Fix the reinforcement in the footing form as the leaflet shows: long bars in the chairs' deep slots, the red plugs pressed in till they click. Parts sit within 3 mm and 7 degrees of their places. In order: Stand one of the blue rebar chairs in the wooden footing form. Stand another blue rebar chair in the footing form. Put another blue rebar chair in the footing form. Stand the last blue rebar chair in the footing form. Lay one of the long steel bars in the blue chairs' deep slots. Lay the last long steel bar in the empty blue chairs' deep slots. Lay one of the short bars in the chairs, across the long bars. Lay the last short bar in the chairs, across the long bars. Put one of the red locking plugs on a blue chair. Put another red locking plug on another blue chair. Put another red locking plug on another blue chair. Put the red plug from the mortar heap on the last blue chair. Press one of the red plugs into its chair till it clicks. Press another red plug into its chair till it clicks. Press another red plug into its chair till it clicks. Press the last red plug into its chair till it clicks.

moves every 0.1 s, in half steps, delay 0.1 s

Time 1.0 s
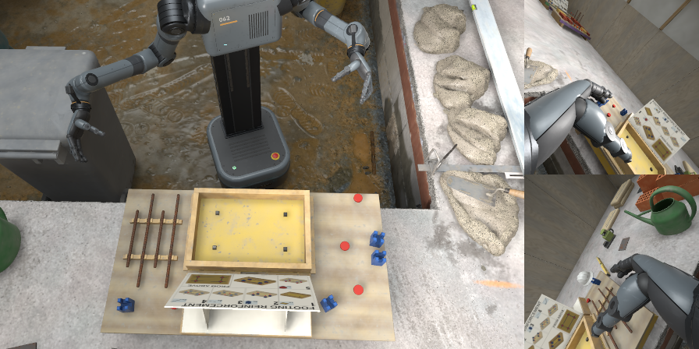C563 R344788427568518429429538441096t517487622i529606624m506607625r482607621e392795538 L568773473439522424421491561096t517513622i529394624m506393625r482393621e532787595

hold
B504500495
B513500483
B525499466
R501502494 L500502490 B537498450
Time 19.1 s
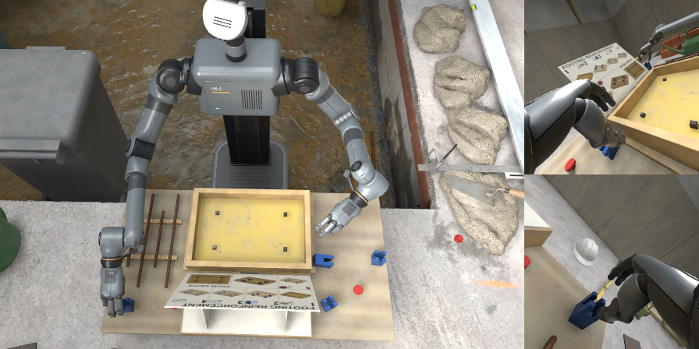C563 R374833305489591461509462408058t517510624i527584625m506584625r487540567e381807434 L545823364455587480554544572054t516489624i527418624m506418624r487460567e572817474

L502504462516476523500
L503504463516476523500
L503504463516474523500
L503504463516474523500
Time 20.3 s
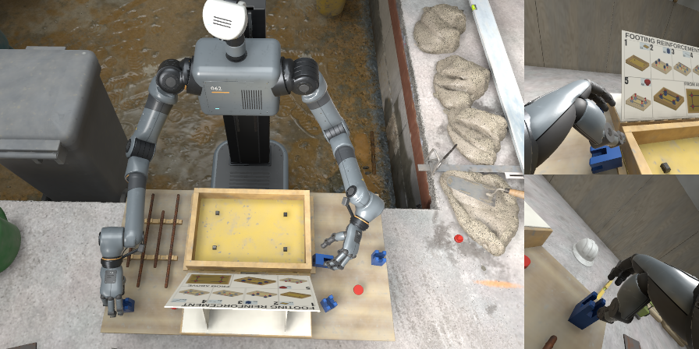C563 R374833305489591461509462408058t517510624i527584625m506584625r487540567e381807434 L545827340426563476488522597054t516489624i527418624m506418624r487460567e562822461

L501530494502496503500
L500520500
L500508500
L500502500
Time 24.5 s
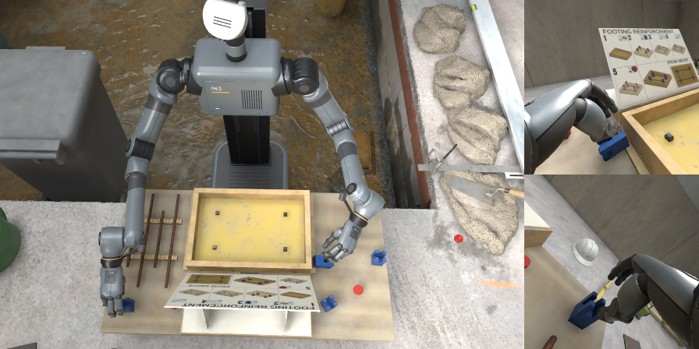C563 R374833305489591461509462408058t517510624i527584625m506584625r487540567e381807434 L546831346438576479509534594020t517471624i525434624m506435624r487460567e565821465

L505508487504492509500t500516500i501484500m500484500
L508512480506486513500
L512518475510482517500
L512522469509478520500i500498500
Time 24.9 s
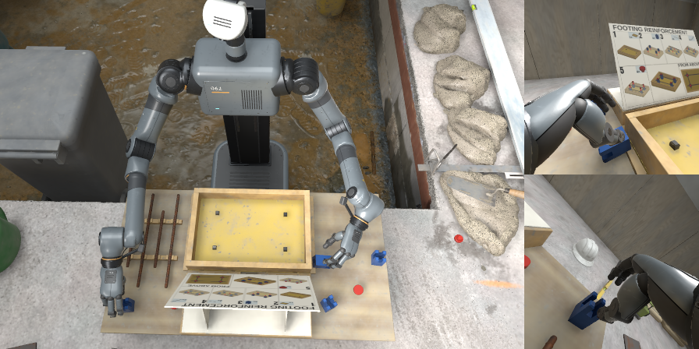C563 R374833305489591461509462408058t517510624i527584625m506584625r487540567e381807434 L547833343434572477499530595051t516487624i527419624m506419624r487460567e564821464

L512520469509478520500
L509518474508482519500
L507512483506486513500
L506508488504490509500
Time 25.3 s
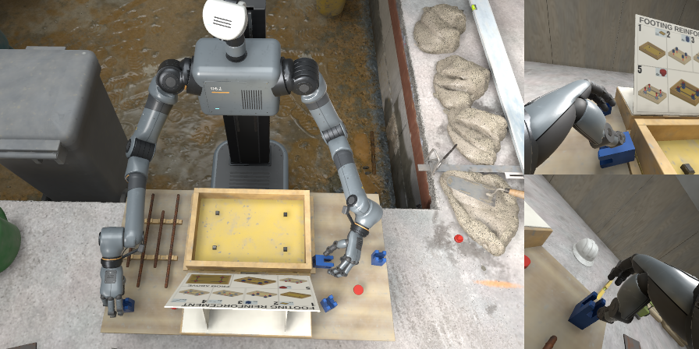C563 R374833305489591461509462408058t517510624i527584625m506584625r487540567e381807434 L549837337427563472482522596054t516488624i527418624m506418624r487460567e560823460

L503506493
L500504497
hold
hold
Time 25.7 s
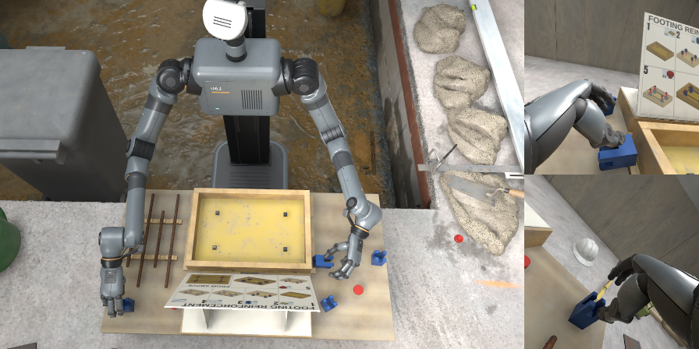C563 R374833305489591461509462408058t517510624i527584625m506584625r487540567e381807434 L550838335427561471478520596054t516488624i527418624m506418624r487460567e559823459

L495506511
L491514521
L485522530
L481530533500498500500
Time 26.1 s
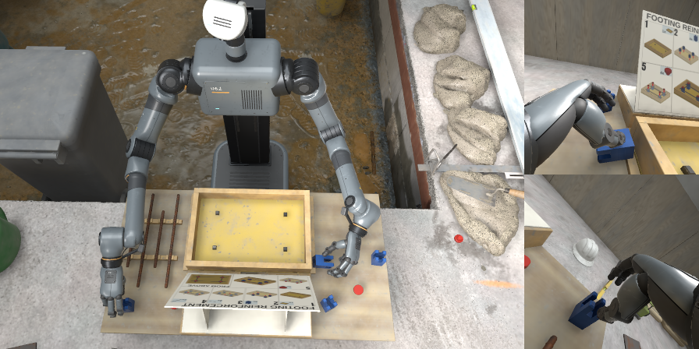C563 R374833305489591461509462408058t517510624i527584625m506584625r487540567e381807434 L548840338427561471478520596054t516488624i527418624m506418624r487460567e558824461

L487540524
L494544509t500497500i500503500m500503500
L500538500t500491500i499508500m500508500
L500530500t500488500i499512500m500512500
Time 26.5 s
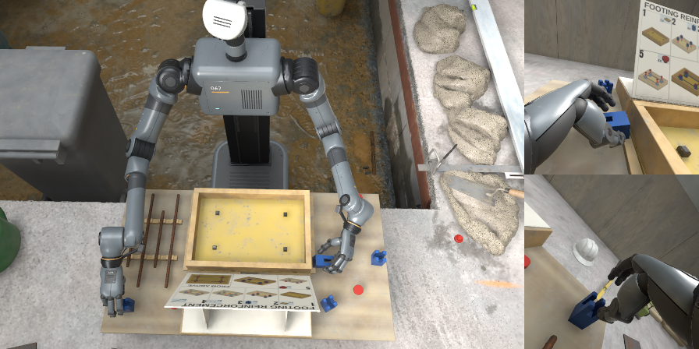C563 R374833305489591461509462408058t517510624i527584625m506584625r487540567e381807434 L546849342427561470478520595051t516487624i527419624m506419624r487460567e556826467

L500516500t500489500i499512500m500512500
Lt500490500i499510500m500510500
Lt501495499i500501500m500501499r500500499
Lt501486497i500504499m500503498r500500497
Lt502480495i500507498m500506497
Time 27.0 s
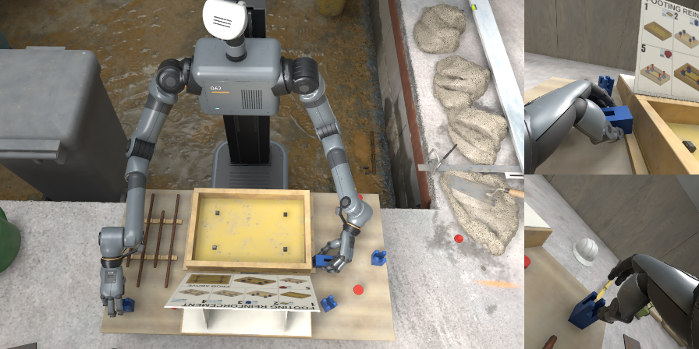C563 R374833305489591461509462408058t517510624i527584625m506584625r487540567e381807434 L546851342427561470478520595036t517481625i526428625m506428626r487460567e555826466

Lt501482495m500508497r500500497
Lt501480495i499512497m500512497r500500497
Lr500500497
Lr500500497
Li499511498r500500497
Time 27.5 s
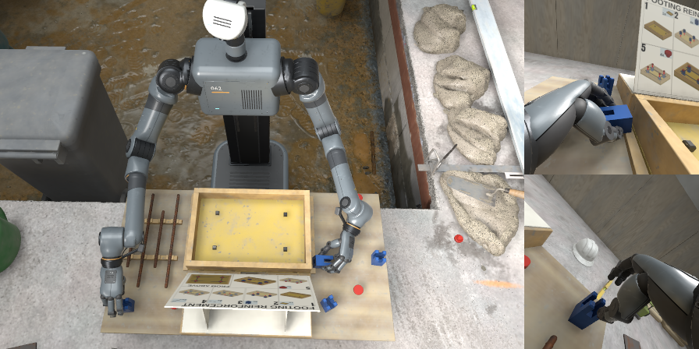C563 R374833305489591461509462408058t517510624i527584625m506584625r487540567e381807434 L546852342427561470478520595034t517479624i526428625m506428625r487460562e555826466

hold
L500500500r500499497
L500488500
L500472500
L500446500
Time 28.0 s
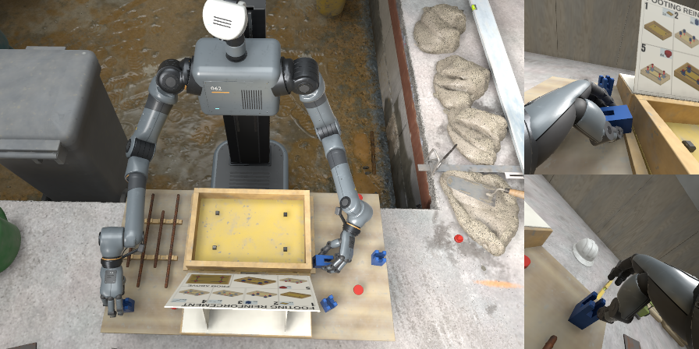C563 R374833305489591461509462408058t517510624i527584625m506584625r487540567e381807434 L546851342427561470478520595034t516479624i526428625m506428625r487459558e555826466

L500424503m500510497r500499499
L495408503500500493500
L486408505498500484500
L477434506499502474500
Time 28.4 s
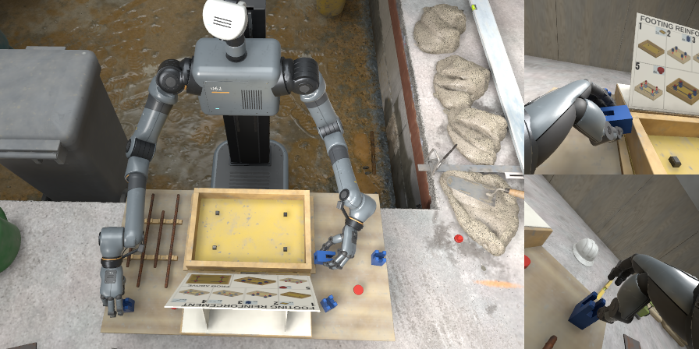C563 R374833305489591461509462408058t517510624i527584625m506584625r487540567e381807434 L546836342428563470478520595034t516479624i526428625m506428625r487458557e558825467

L471468508500502466500
L470490509499500464500
L470496509498500462500
L470496509498500462500
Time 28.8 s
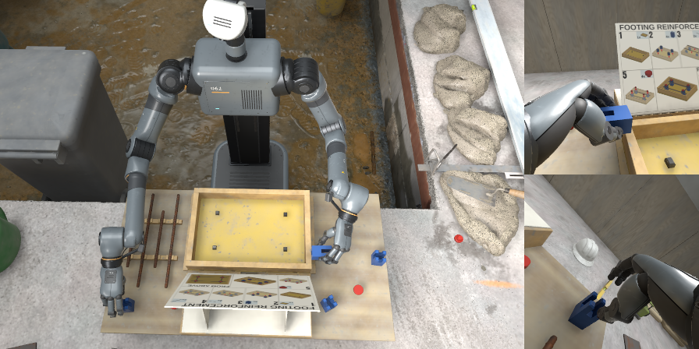C563 R374833305489591461509462408058t517510624i527584625m506584625r487540567e381807434 L541828344445578470484525595034t516479624i526428625m506428625r487458557e560824467

L470496509498500462500
L468498510498502462500
L468498510500502461500
L468498510500500461500
